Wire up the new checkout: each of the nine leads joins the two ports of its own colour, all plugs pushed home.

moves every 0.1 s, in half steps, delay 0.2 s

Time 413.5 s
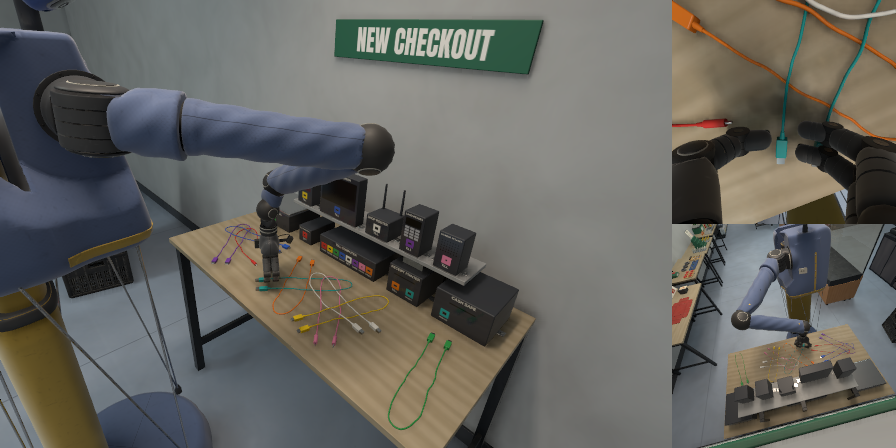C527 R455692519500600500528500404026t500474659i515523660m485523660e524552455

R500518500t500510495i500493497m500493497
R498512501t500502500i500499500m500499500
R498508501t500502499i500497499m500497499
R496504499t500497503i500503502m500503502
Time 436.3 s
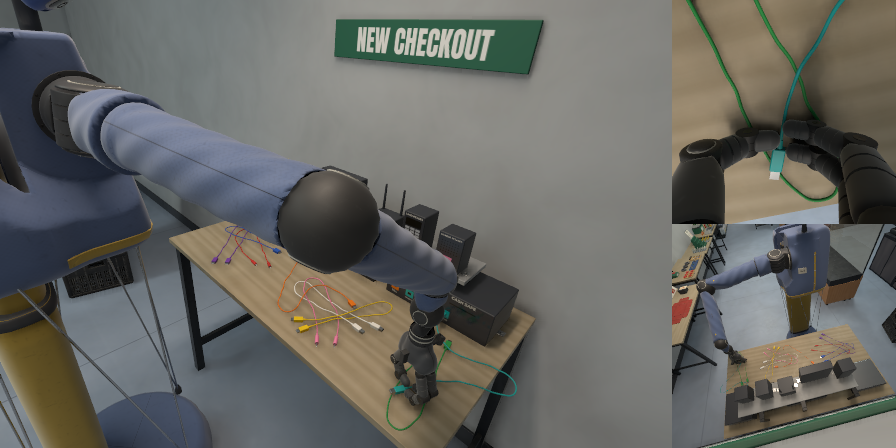C527 R562697408500600500547500412004t500484659i515506660m485514660e501545344

Rt500505498i500498498m500496498
Rt500506497i500497498m500495498
hold
R496492499
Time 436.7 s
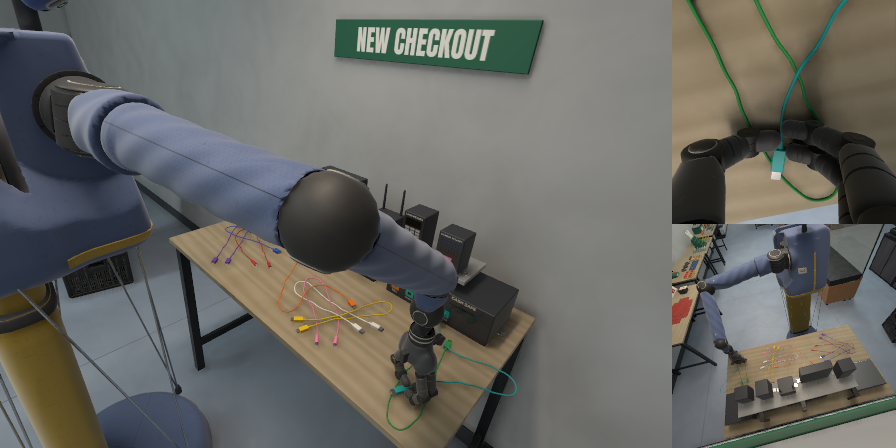C527 R562697408500600500547500412001t500486658i515505660m485513660e501545344

R496484499
R497478499
R498474501m500495498
R496474501
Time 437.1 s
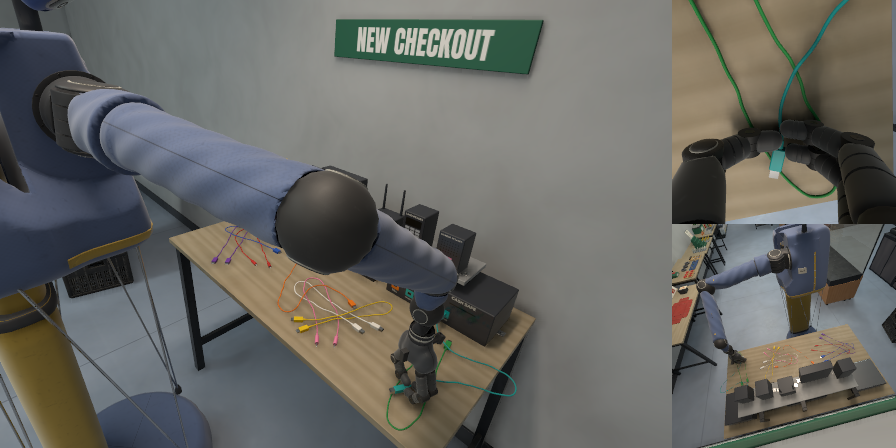C527 R562695408500600500547500412000t500486658i515505659m485512660e500544343

R496474501
R498482501t500505498i500497499
hold
R497496499
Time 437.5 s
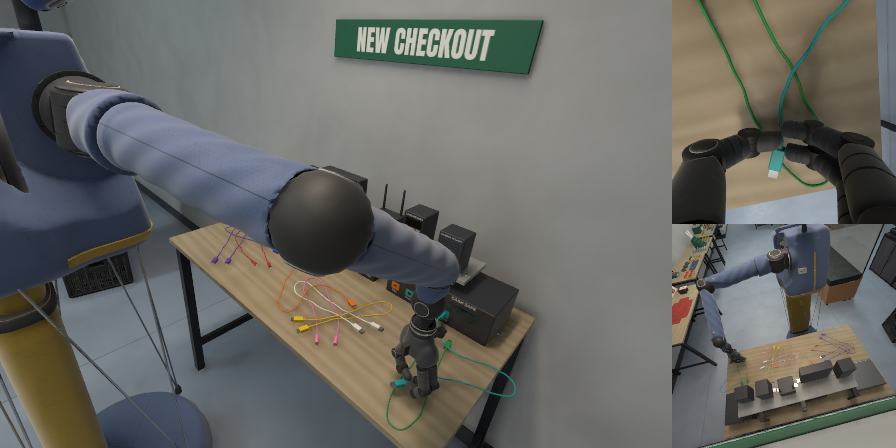C527 R562690408500600500547500412000t500486658i515505659m485512660e499544341

hold
R496492501500504500500
R496476514500522500500
R494458527499544498500
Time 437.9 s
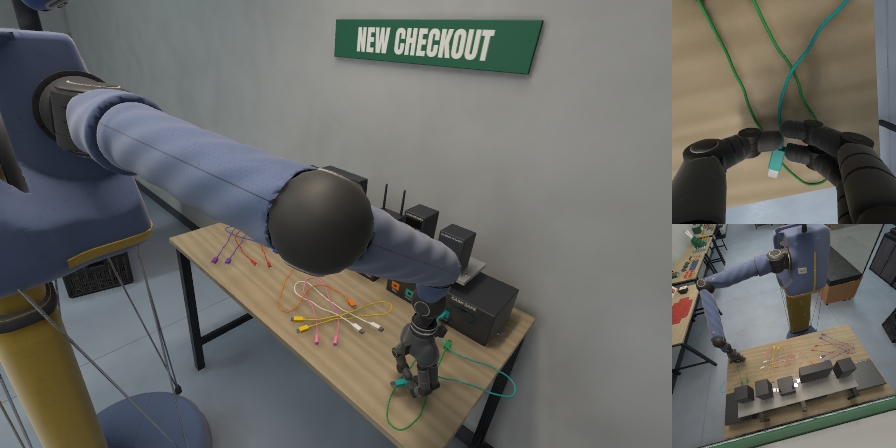C527 R562690408500600500546500411000t500487659i515504660m485512660e499544341

R492440540499560498500
R492428551500568500500
R492428564501570502500
R492436577501570502500
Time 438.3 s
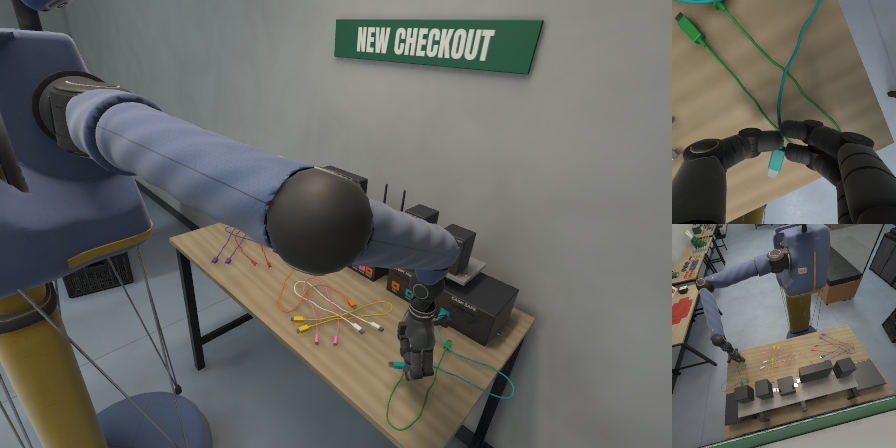C527 R561679416501600500507500400000t500487659i515504660m485512660e499543341

R490452590500570500500
R489470599500568500500e543494559
R488484603500570500500e546494569
R491494604500570500500e547498577
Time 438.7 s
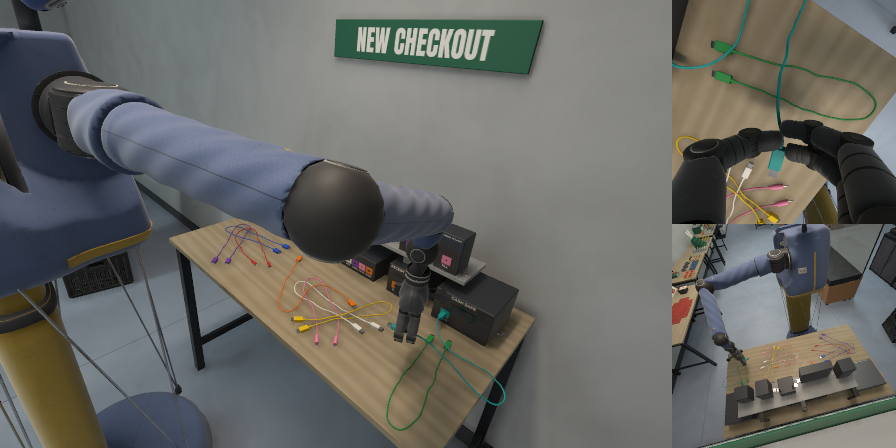C527 R559669434500600500456500410000t500487658i515504660m485512660e505542350

R490506602501570502500e543506578
R487516601501570502500e543510585
R488528597500570500500e538514582
R491538592501570497500e537518585
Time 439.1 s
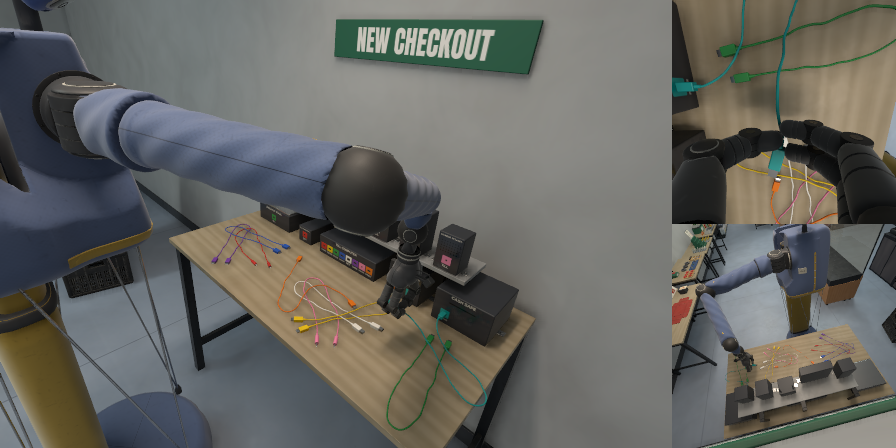C527 R557670457499600500417499444000t500487658i515504660m485512660e514542367

R498546581502570499500
R505548570502570499500
R513548552500570500500
R518542536502570499500
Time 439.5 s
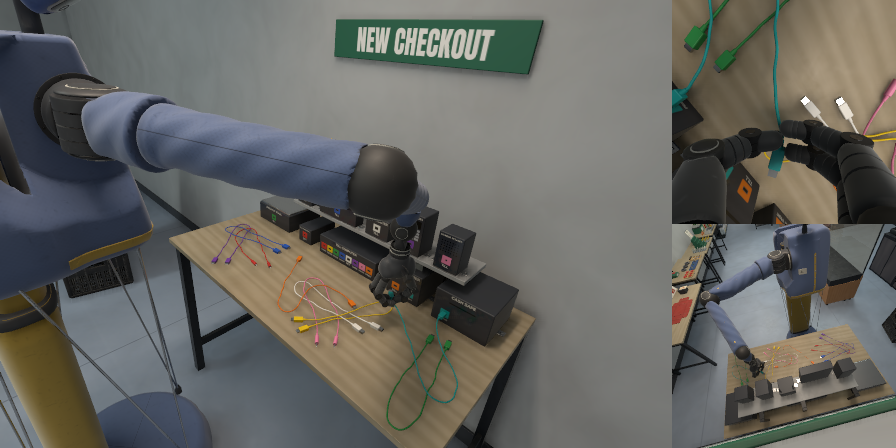C527 R557681475500600500400500494000t500487658i515504660m485512660e521547384

R520530527501568497500
R516516518501562496500
R508506510499550490500
R499502503497534484500
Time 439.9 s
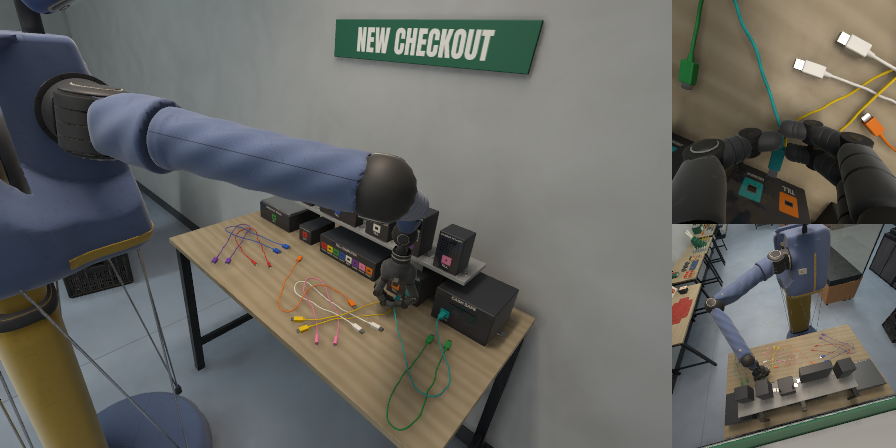C527 R561688482500600500410501543000t500487658i515504660m485512660e523552393

R499498504498516488500e501502510
R503496508
hold
hold
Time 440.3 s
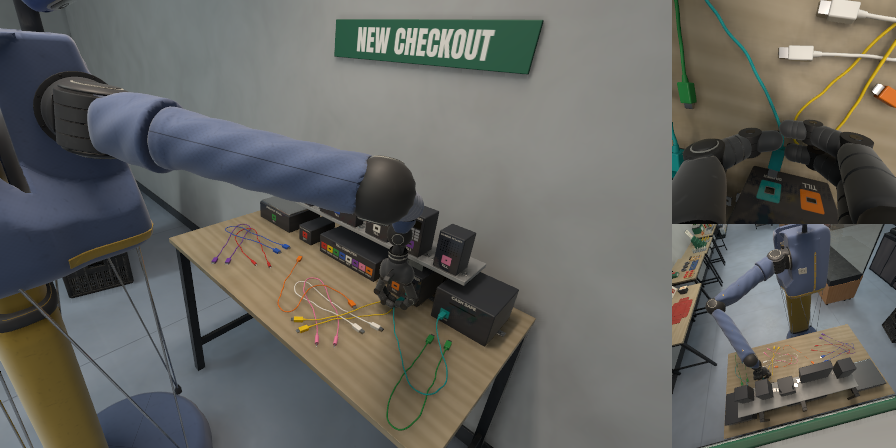C527 R562689483507600498418507557000t500487658i515504660m485512660e523553394

R499496498
hold
R498494501499500498500
R506492511497498497500
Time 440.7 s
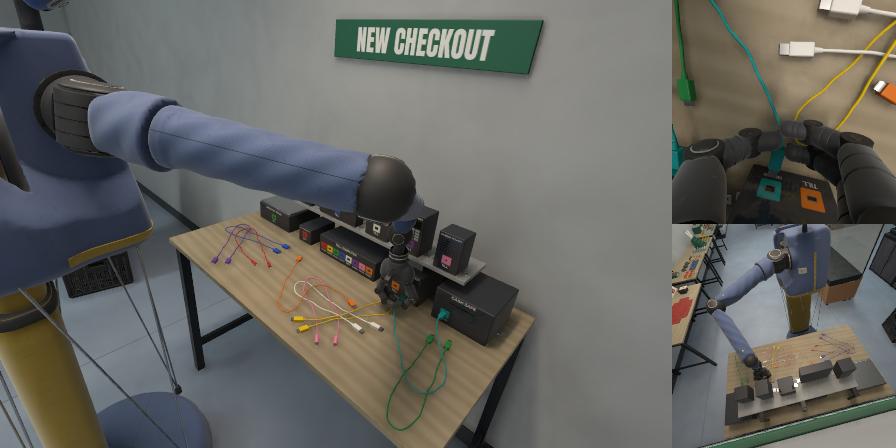C527 R563689483507600498418507557000t500487658i515504660m485512660e523553394

R515490520494498496500
R515494520
R509500514
R506502506499498498500
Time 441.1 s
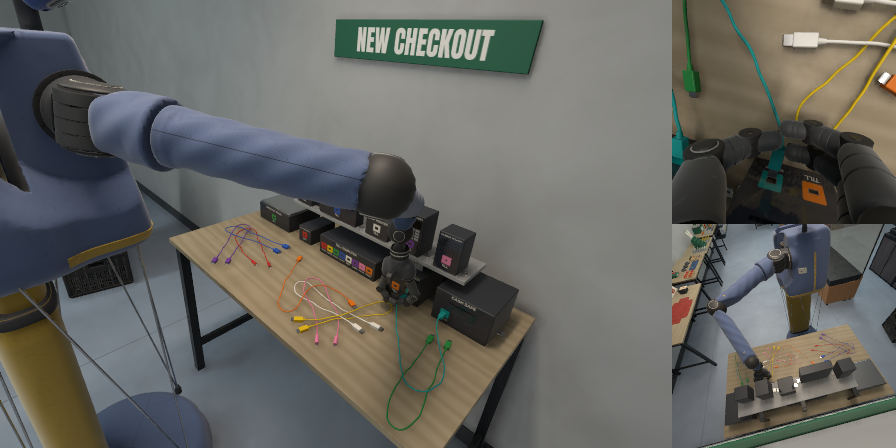C527 R565688486509599495418511556000t500487658i515504660m485512660e524553399

R504502505
R502500506
R501496504
hold
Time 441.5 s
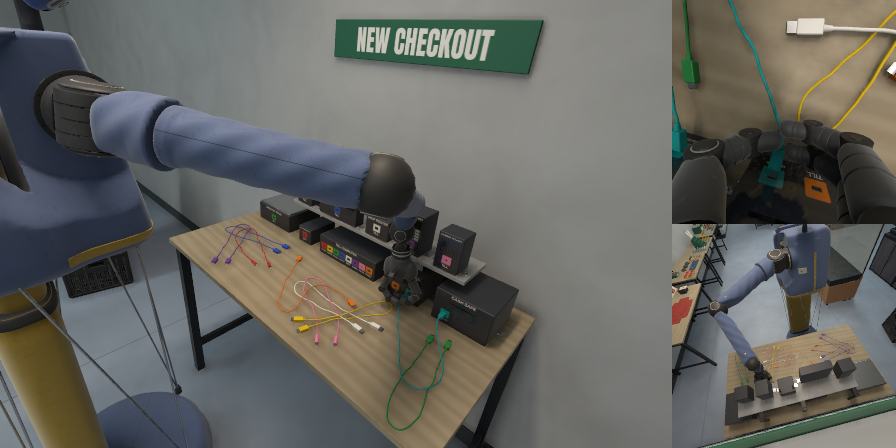C527 R567690487510599495417511555000t500487658i515504660m485512660e525554401

hold
R498496501
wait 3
R501494504t500507496i500496497m500494497
R505492509t500513492i500491494m500489494
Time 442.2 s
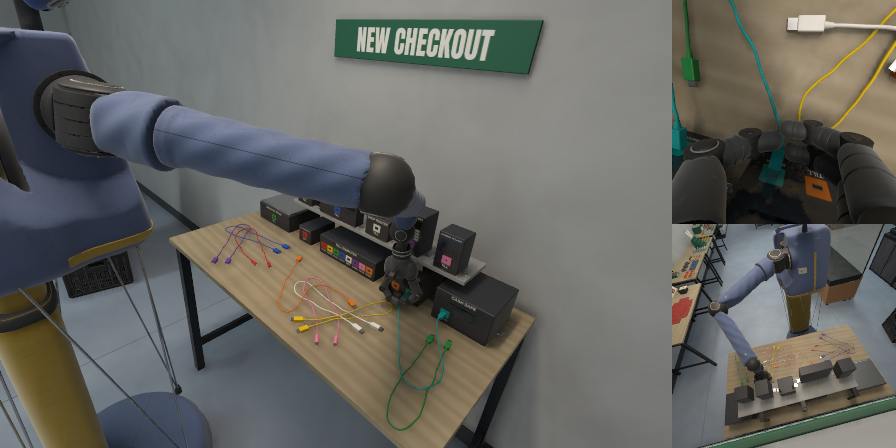C527 R567690488510599495417511555000t500487658i515504660m485512660e525554402

R508492512t500519487i500486490m500483490
R508492512t500519487i500485490m500482490
R508492512
R513492515m500481489
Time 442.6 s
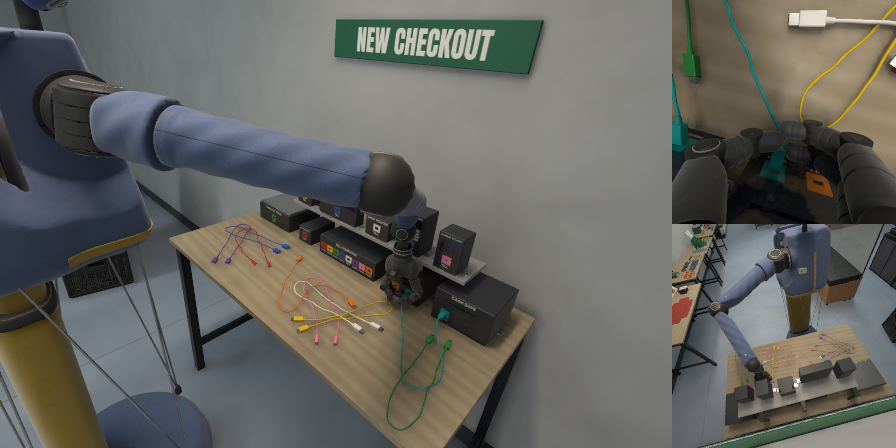C527 R568689489510599495417511555000t500489658i515504659m485513661e525554403

R516492516t500518487i500484490
R516490518m500480489
R513492515
R511492515
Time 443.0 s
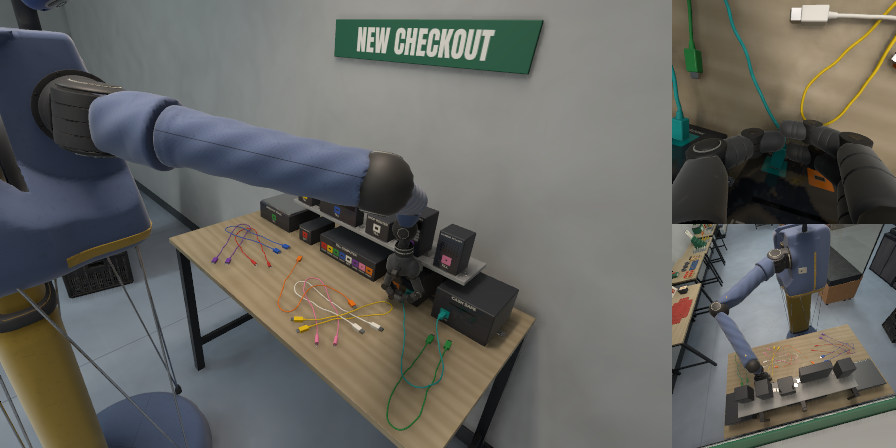C527 R570689490510599494417511555000t500489658i515503659m485513661e525554405

hold
hold
R506494513t500515489i500488492m500482490
R503494509t500501495i500503497m500496495
R497494505t500486500i500521500m500511498
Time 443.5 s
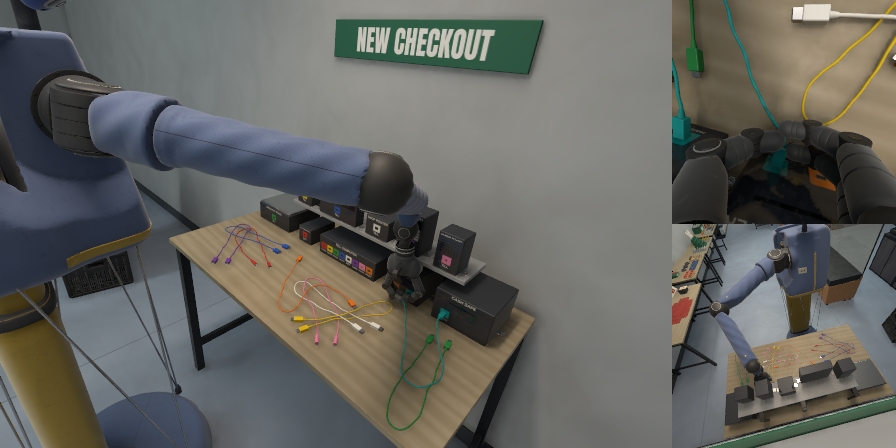C527 R570689490510599494417511555000t500489658i515503660m485513661e525554405

R495494504t500479502m500516499
R492488503t500477504i500525502m500519501
R491486499t500481503i500514501m500511501
R489478493t500494501m500504500e501490497
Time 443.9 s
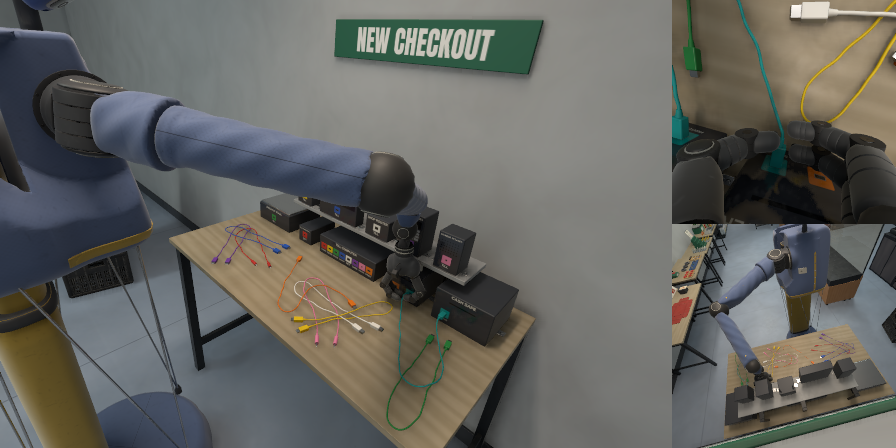C527 R570688491510599495417511555024t500475659i515520659m485524660e525554404

R488472489501502502500t500501499i500502500
R478468480504512505500t500505498
R467468471508524510500
R458470470508528512500
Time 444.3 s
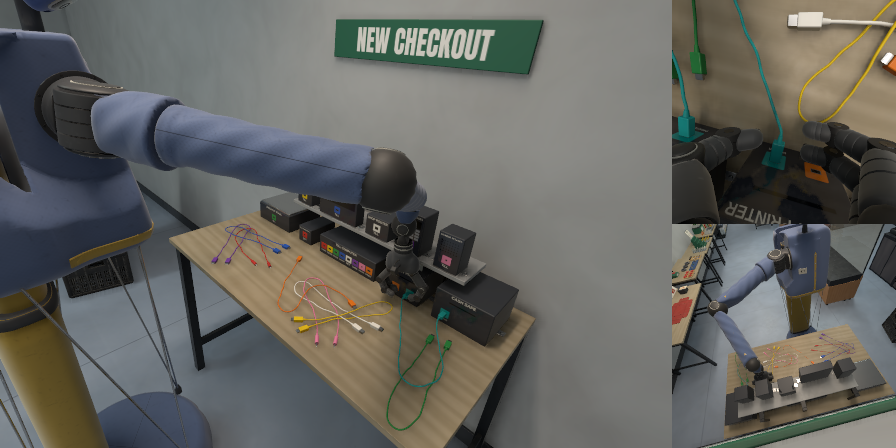C527 R568684489509599495418510556043t500465660i515531660m485531660e525551400

R454474475506530513500
R449480492505542509500
R444488502501558504500
R441494513500566500500e499504498
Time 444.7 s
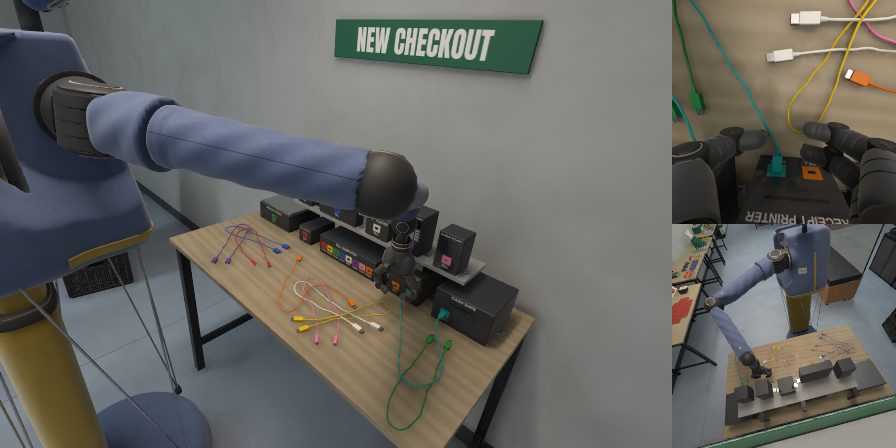C527 R559679483501600500433501574040t500468658i515531660m485531660e522550389

R442500517500570500500
R444504515501570502500
R442512511501572502500
R447518505500570500500
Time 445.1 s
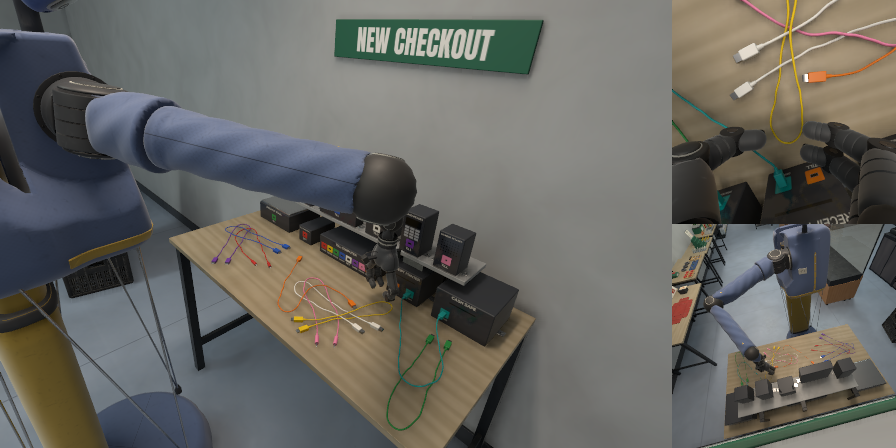C527 R547678486501600500477501597040t500468658i515531660m485531660e522552389

R448526503500570500500
R452528501503572501500e497514499
R460526499502572499500
R468520498500572500500
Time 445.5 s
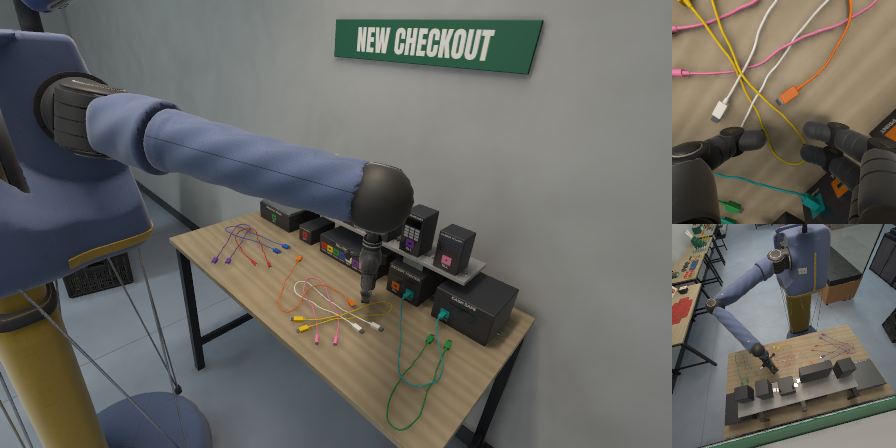C527 R536684487500600499529500596040t500468658i515531660m485531660e522556389

R478512499501570502500
R489504499502568499500
R493500498500562500500
R496496501500536500500
